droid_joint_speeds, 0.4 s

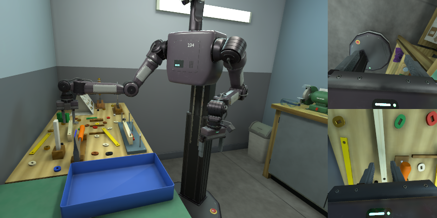R joints 29 18 27 62 11 -96 73, 522 -530 878, 0 0 -100, -90 44 0, 38. L joints -47 -3 2 135 8 -88 58, 222 239 850, 0 0 -100, 93 -36 0, 110. Torso joints 810. Base. Camera 976 553 1252, -75 -61 -26, -64 77 5

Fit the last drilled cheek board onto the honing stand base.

[0.00, -0.02, 0.01, -0.09, 0.00, 0.09, 0.00, 0.65, 0.00, 0.00, 0.00, 0.00, 0.00, 0.00, 0.00, 0.00, 0.000, 0.000, 0.000, 0.000]
